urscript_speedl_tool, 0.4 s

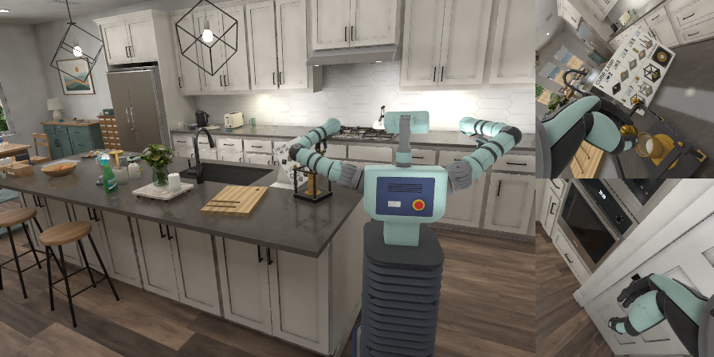R 1125 534 1789, 0 100 0, 96 0 -29, 26, tips 13 19 105, 20 59 106, 6 58 105. L 286 511 1982, 0 100 0, 65 1 -76, 13, tips 13 -27 104, 19 -52 105, 5 -52 105. Base. Camera 786, -2 31 95, 100 6 0

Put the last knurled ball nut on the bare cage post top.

speedl(in_tool([0.000, 0.003, 0.001, 0.00, 0.00, 0.00]), a=5) # right
rq_move(171) # right
set_thumb([0.000, 0.000, 0.000]) # right
set_index([0.000, 0.000, 0.000]) # right
set_middle([0.000, 0.000, 0.000]) # right
speedl(in_tool([0.084, 0.071, 0.080, 0.00, -0.01, -0.04]), a=5) # left
rq_move(255) # left
set_thumb([0.000, 0.000, 0.000]) # left
set_index([0.000, 0.000, 0.000]) # left
set_middle([0.000, 0.000, 0.000]) # left
set_base([0.000, 0.000, 0.000])
